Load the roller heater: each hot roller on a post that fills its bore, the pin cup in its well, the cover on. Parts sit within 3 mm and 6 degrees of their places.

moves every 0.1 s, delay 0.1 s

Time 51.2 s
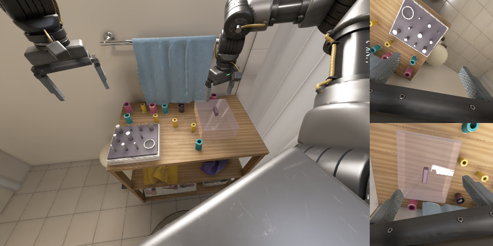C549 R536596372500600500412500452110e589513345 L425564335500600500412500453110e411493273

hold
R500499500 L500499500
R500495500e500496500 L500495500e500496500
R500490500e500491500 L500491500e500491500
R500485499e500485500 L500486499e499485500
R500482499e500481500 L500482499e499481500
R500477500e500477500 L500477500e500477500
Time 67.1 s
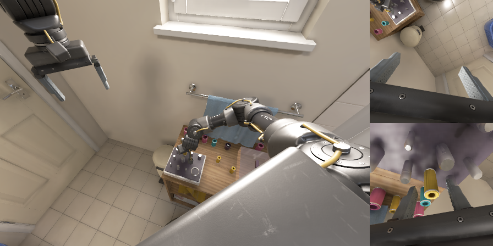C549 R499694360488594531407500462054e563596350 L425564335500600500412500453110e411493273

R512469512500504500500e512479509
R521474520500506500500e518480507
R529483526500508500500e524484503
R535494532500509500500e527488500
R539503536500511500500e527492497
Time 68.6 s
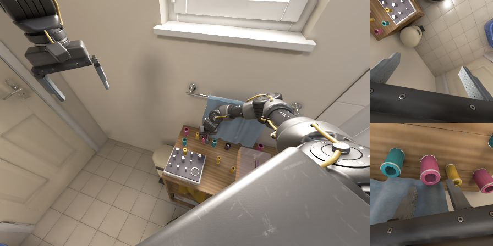C549 R535698393499594534400500496054e581592348 L425564335500600500412500453110e411493273

hold
R500506500
R500513500
R499519499
R499520499
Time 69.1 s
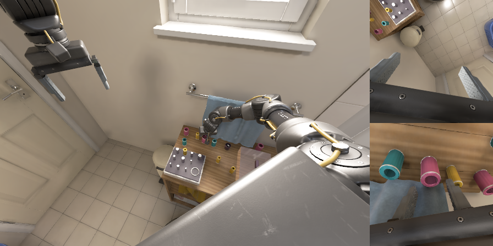C549 R535701393499594534400500496054e579595347 L425564335500600500412500453110e411493273

R500518499
R500513500
R500507499
hold
hold
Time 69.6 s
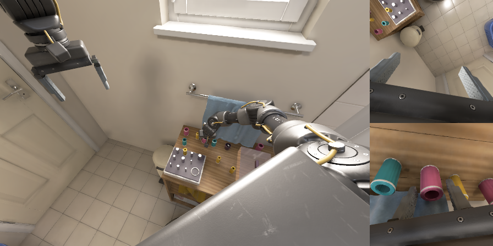C549 R535708392499594534400500496054e576599346 L425564335500600500412500453110e411493273

hold
R500499500500500500460
R500500500500500500460
R500500500500500500460
R500500500500500500461
hold
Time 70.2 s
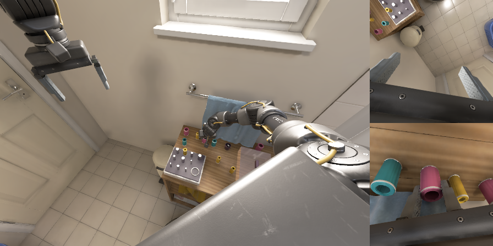C549 R535708392499594534400500496035e576599346 L425564335500600500412500453110e411493273

hold
R496494498500499500500
R489484494500496500500e503488506
R478474487500493500500
R467469479499490500500
R458467474500488500500
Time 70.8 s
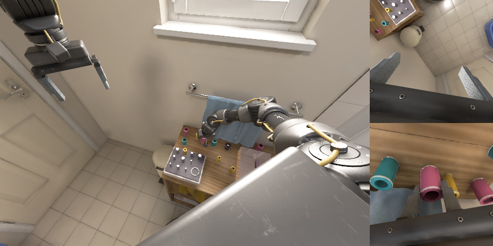C549 R530701389497594534401500490034e577594348 L425564335500600500412500453110e411493273

R455466472500486500500e489486510
R454467471500486500500e483487510
R454467472499486500500e479488510
R453468471499486500500e475490509
R453471471500485500500e471491508
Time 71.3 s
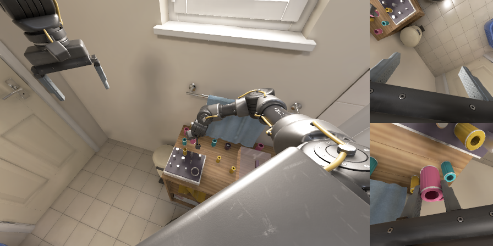C549 R508684376489594532405500468034e570587353 L425564335500600500412500453110e411493273

R454477471500486500500
R458487473500487499500
R467499479500490500500
R479511487500493500500
R490515494
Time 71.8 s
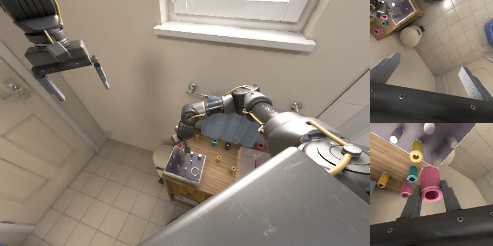C549 R489678363483594530414500448034e557588354 L425564335500600500412500453110e411493273

hold
hold
hold
hold
R500503499499500500500
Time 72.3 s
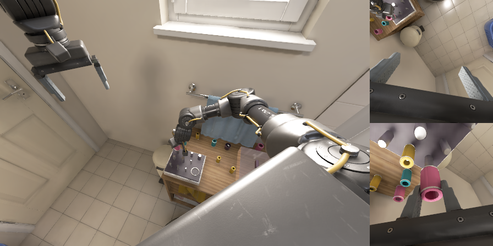C549 R487681362482594529415500447034e556590353 L425564335500600500412500453110e411493273

R500506499
R500509499
R500509500
R500513500e496503499
R500517500e495506498
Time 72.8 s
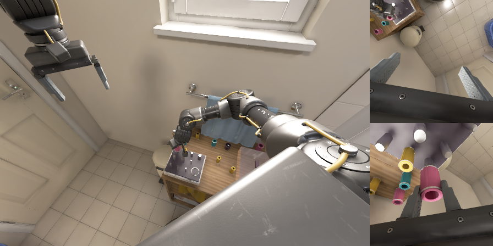C549 R487684362482594528415500447034e555592352 L425564335500600500412500453110e411493273

R499521499e496511495
R500522499
R500519499500499500500
R501514500
R500507500500500500500
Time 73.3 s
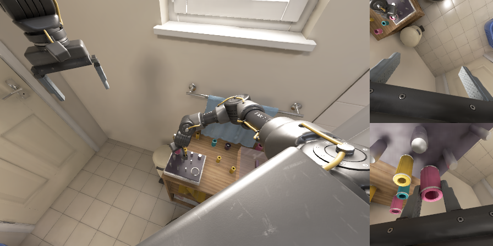C549 R487694362482594528416500446034e554597350 L425564335500600500412500453110e411493273

hold
hold
hold
R500501500499500500519
hold
hold
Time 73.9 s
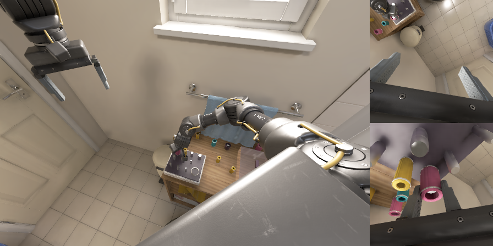C549 R487695362482594528415500447035e554597350 L425564335500600500412500453110e411493273

hold
hold
hold
R500497500
R500487500
R501476502
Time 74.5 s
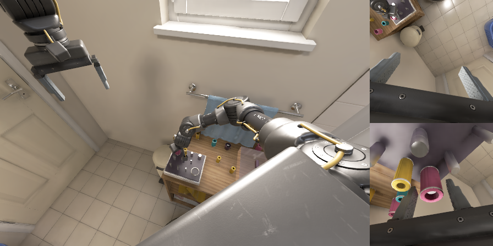C549 R487695362482594528415500447053e554596350 L425564335500600500412500453110e411493273

R503472509501501500500
R506475519502502501500
R510485534503504502500e511486506
R514495547504505502500e513489504
R516505554505505502500e511495501
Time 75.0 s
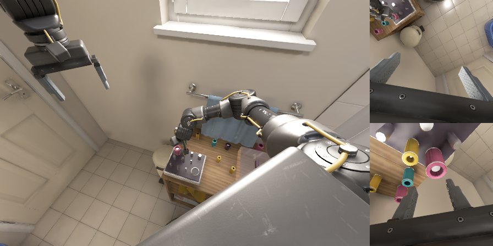C549 R489684372482593531413500450053e559590354 L425564335500600500412500453110e411493273

R517510556506506503500e508501499
R517513556506506503500e504505498
R517515556506506503500e499507497
R516516553506505503500e493510496
R515517547506505502500e489512495
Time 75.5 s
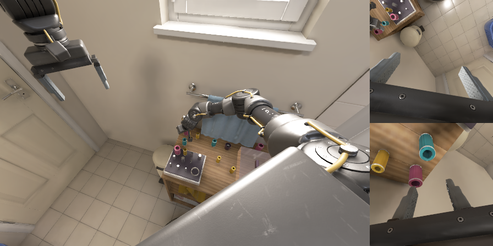C549 R498689399481589541409500459053e559592352 L425564335500600500412500453110e411493273

R510518532e487514493
R505518517503502501500e488514493
R501513506
hold
hold
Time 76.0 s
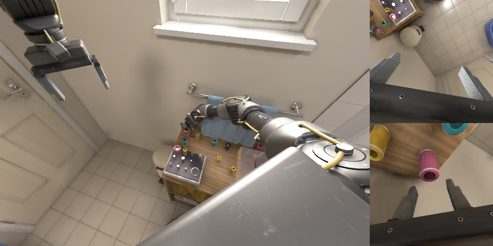C549 R501697411481587546407500462053e554597350 L425564335500600500412500453110e411493273

hold
hold
R501507500
R501514500
R500520499
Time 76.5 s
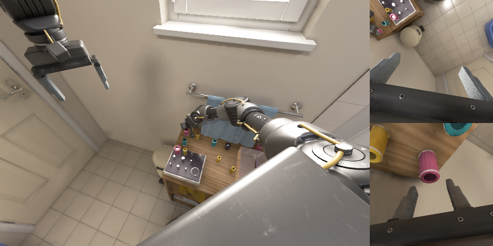C549 R502700411481587546407500462053e553599349 L425564335500600500412500453110e411493273

R499520499
R500517499
R500513500
R500507500
hold
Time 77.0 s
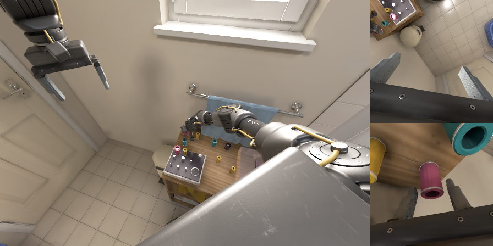C549 R501708410481587546407500462053e548605345 L425564335500600500412500453110e411493273

hold
R500500500500500500460
R500500500500500500460
R500500500500500500460
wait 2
R500499500500500500460
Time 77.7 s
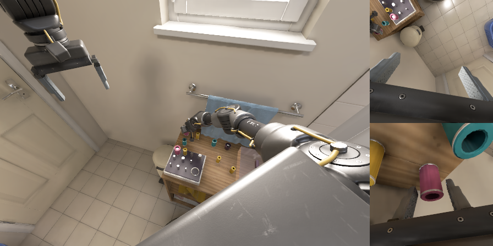C549 R501708410481587546407500462044e547605345 L425564335500600500412500453110e411493273

R500499500500500500463
hold
R500498499
R502489496
R504478490
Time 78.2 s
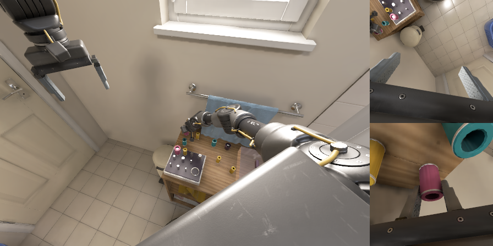C549 R502706410481587546407500462037e550604346 L425564335500600500412500453110e411493273

R508469479e541474515
R512467466e547473512
R515469457e547477507
R516472453e544482502
R517475450499500500500e540486498
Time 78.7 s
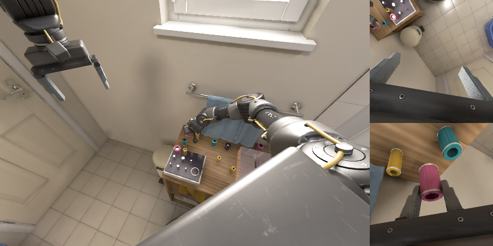C549 R507691394481586547407500462037e571592351 L425564335500600500412500453110e411493273

R517477450e536488496
R517479450e531490495
R518480449e528492494
R518480449e525494494
R518482449e522496493
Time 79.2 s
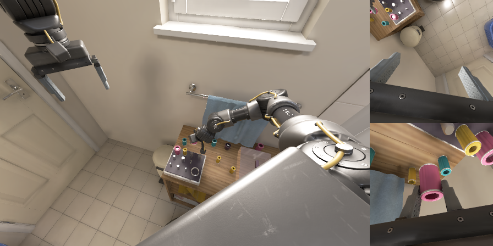C549 R516680370481586547407500462037e586588348 L425564335500600500412500453110e411493273

R517488452e517500493
R515496457e513504492
R510507469e509508493
R506513482
R503511493
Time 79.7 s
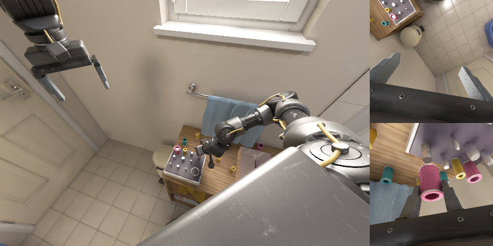C549 R522679352481587546407500463037e592590345 L425564335500600500412500453110e411493273

hold
R500500500
hold
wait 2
R499503500
R499507499
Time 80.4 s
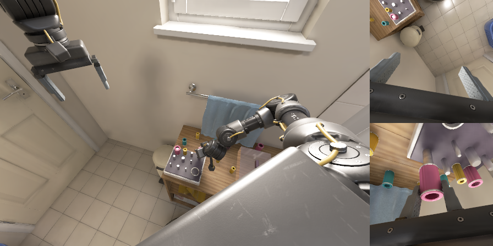C549 R522681351481587546407500462037e593590344 L425564335500600500412500453110e411493273

R499509499
R499509499
R500513500
R500518499
R500521499
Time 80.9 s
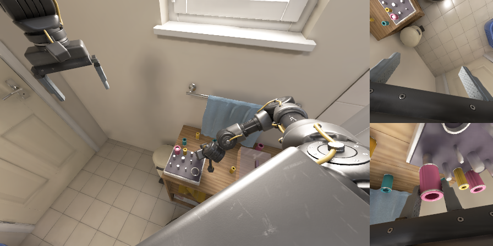C549 R522687351481587546407500462037e592594343 L425564335500600500412500453110e411493273

R500521500
R500518500
R500514499e495505500
R500507499
R500502500
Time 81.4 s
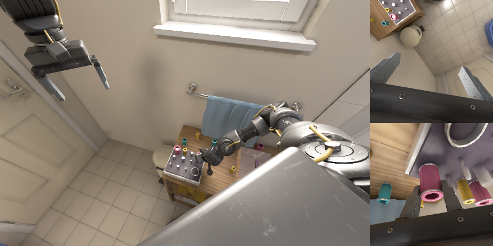C549 R522695351481587546407500462037e589597342 L425564335500600500412500453110e411493273

hold
hold
R500500500500500500517
hold
hold
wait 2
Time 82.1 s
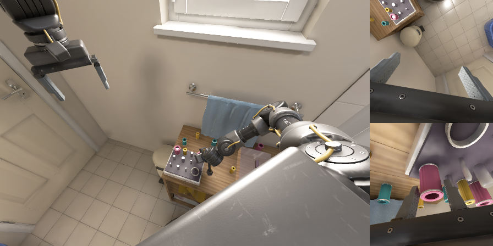C549 R522695351481587546407500462054e589597342 L425564335500600500412500453110e411493273

R500500500
R500493500
R500481500
R506472500
R516471499
R530476500
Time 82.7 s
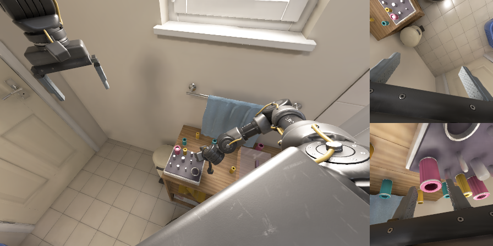C549 R523688351481587546407500462054e595593342 L425564335500600500412500453110e411493273

R545484500e544474486
R555493500e547474480
R560499502
R560503504
R560506506
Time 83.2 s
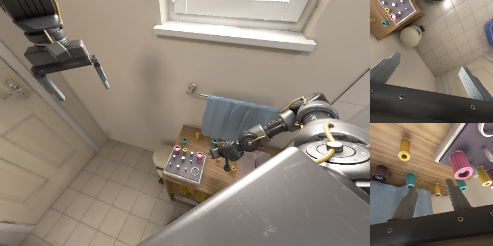C549 R547682352481587546407500462054e616581332 L425564335500600500412500453110e411493273

R559507507
R560507509
R559507511
R559507513
R558507514
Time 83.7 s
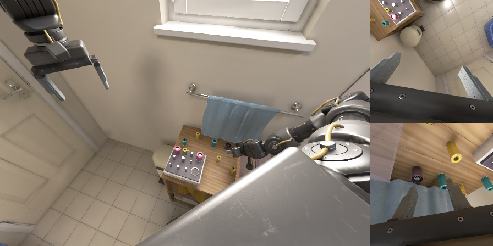C549 R576686356481587546407500462054e628572322 L425564335500600500412500453110e411493273

R558507516
R557507517
R557507519
R555507521
R556507522e497504503
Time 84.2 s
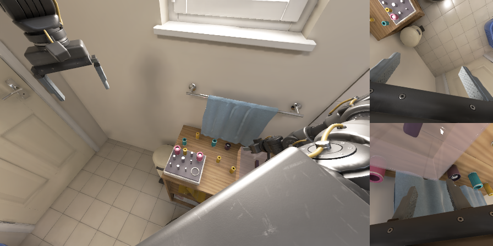C549 R604690364481587546407500462054e631569318 L425564335500600500412500453110e411493273

R553507523
R548508523
R538511518
R523515511
R510514505
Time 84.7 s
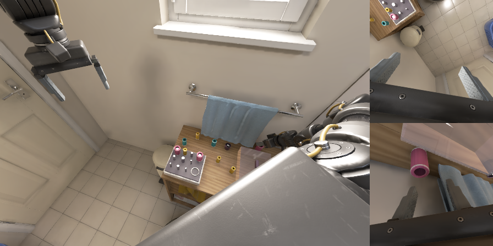C549 R627694374481587546407500462054e627577321 L425564335500600500412500453110e411493273

R503508502
hold
R500500499
hold
R500501499
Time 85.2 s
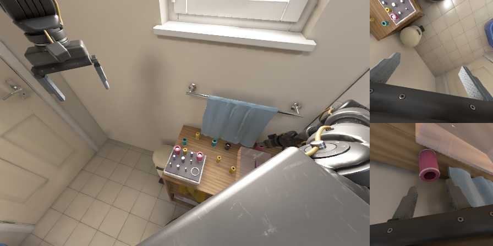C549 R629697375481587546407500463054e626579321 L425564335500600500412500453110e411493273

R500506499
R499513499
R499519499
R499521499
R500519499
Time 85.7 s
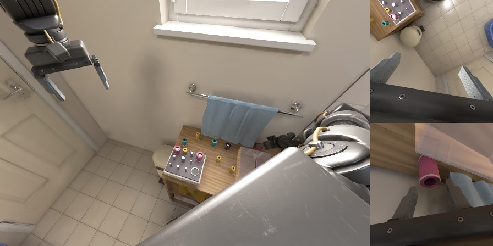C549 R628703375481587546407500462054e623587321 L425564335500600500412500453110e411493273

R500514500
R500507500
hold
hold
hold
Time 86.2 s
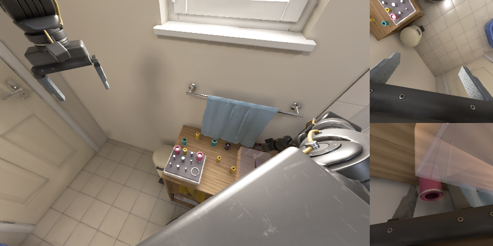C549 R628708375481587546407500463054e621591320 L425564335500600500412500453110e411493273

R500499500500500500460
R500500500500500500460
R500500500500500500460
R500500499500500500463
hold
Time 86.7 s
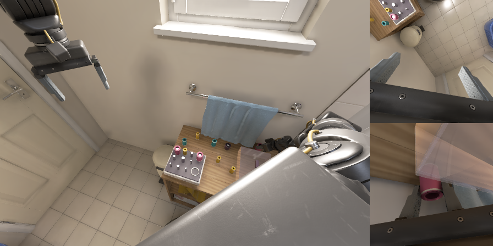C549 R628708375481587546407500463037e621591320 L425564335500600500412500453110e411493273

hold
R499493500
R497480499
R493466497
R486457494500499500500
R476456490
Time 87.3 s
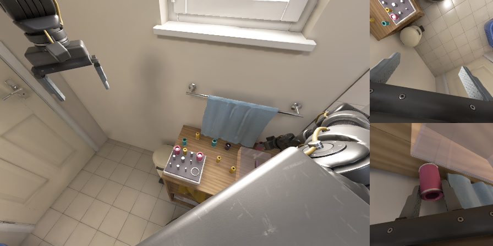C549 R626697373482587546407500463037e627578320 L425564335500600500412500453110e411493273

R467459487500498501500
R459465484500498501500
R453469482500498501500
R447474481500498500500
R443478480500497500500
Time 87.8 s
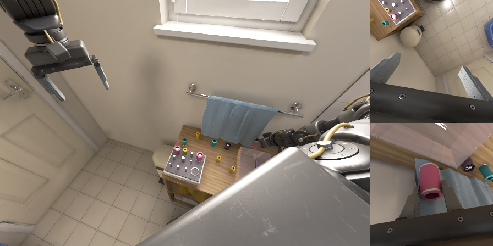C549 R606680365480587546408500460037e635561314 L425564335500600500412500453110e411493273

R442482481
R442485481499497501500
R440489483
R440492484500497500500
R439493485e484517521
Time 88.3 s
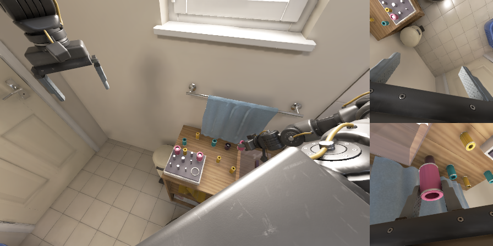C549 R577673357478587545410500456037e633563317 L425564335500600500412500453110e411493273

R439494486500498500500
R438496488500497500500
R438499488
R437499489500497500500
R437499491e455525536
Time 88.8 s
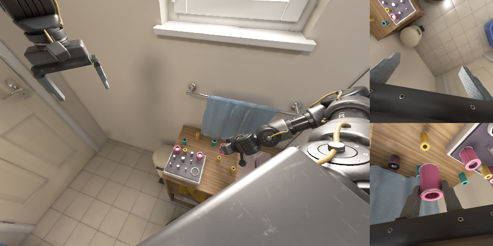C549 R547671351477587544412500452037e620574331 L425564335500600500412500453110e411493273

R438500492500498500500e447523537
R437501493500498500500e438520539
R437502494499497500500
R438503495
R439506497500498500500
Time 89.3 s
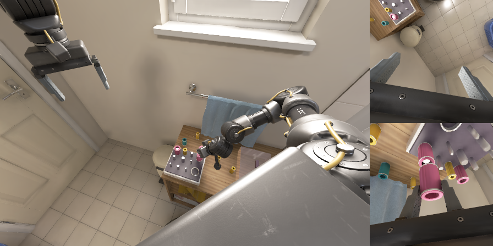C549 R516672348474587543414500449037e590584348 L425564335500600500412500453110e411493273

R441511498500498500500e427516516
R452517499
R468521499500499500500
R484519499
R495511499
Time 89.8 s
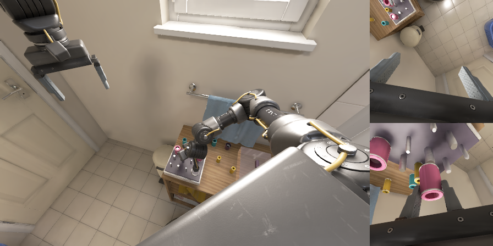C549 R496680347474587542415500447037e567592351 L425564335500600500412500453110e411493273

hold
hold
hold
R500502499
R500505499
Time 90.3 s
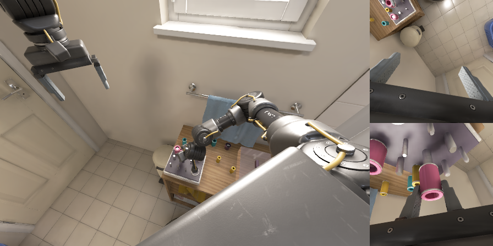C549 R496681347473587542415500447037e567593351 L425564335500600500412500453110e411493273

R500507499
R500508499
R500512500
R500517500e497505498
R500521500
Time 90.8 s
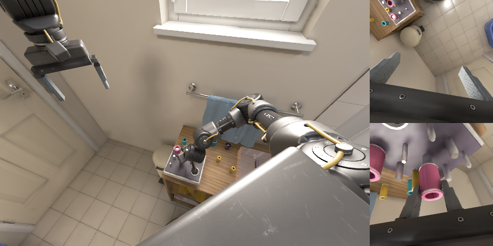C549 R495687347473587542415500447037e566595350 L425564335500600500412500453110e411493273

R500522500
R500519499
R500513499500499500500
R500506500
R501502500
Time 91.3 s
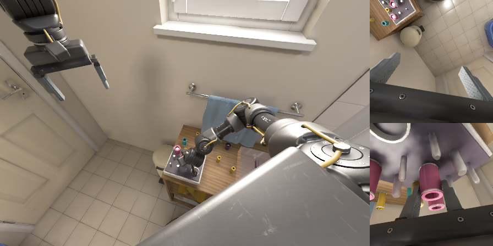C549 R495694347473587542416500446037e565599348 L425564335500600500412500453110e411493273

hold
hold
hold
R500500500500500500511
hold
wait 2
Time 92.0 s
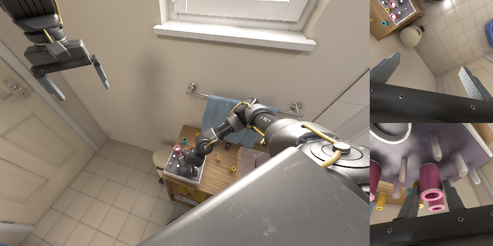C549 R496694347473587542416500446048e565599348 L425564335500600500412500453110e411493273

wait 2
R500494499
R500482499e502492504
R504473498e506486506
R510471495499499499500e512486505
R522477488499497498500e522487502
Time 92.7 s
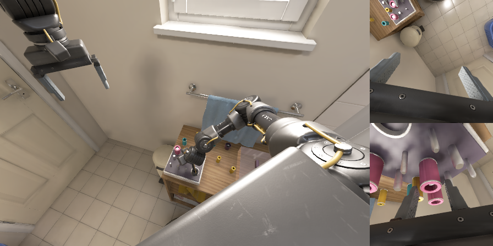C549 R497687346473587542416500446048e568594350 L425564335500600500412500453110e411493273

R534485482498495498500e534488499
R545494476497494498500e545489494
R549501474497493498500e552492488
R550505473497493498500e554495481
R550508473497493498500e554498476
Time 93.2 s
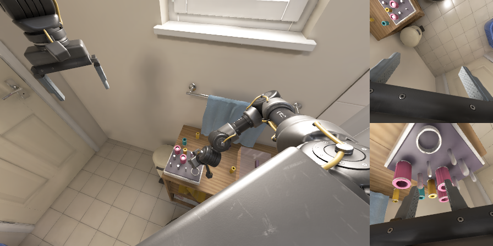C549 R515683336472589536421500439048e589590346 L425564335500600500412500453110e411493273

R549509473498493498500e551499473
R549510473498493498500e547498472
R550509474498493498500e546496469
R550510474498493498500e544495467
R550510474498493498500e538492470
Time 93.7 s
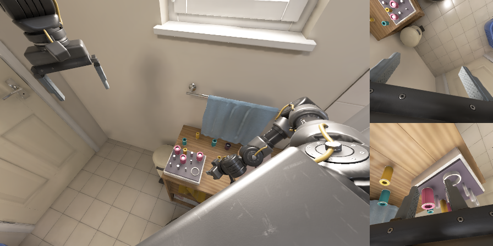C549 R540687323472592528429500430048e612589332 L425564335500600500412500453110e411493273

R549510474498492498500e531489476
R547510475498493498500e526489479
R543511477498494498500e523491479
R534513482498495498500
R522516488
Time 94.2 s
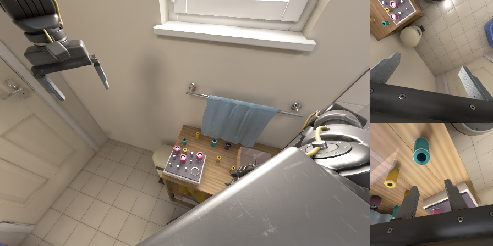C549 R562693311473594522437500422048e624584321 L425564335500600500412500453110e411493273

R509514495
R502508498
hold
hold
R500500500
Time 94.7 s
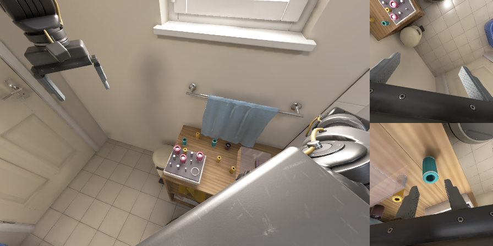C549 R566697309473594521438500421048e624586320 L425564335500600500412500453110e411493273

R500501500
R500507500
R500513499
R500518499501499500500
R499520499
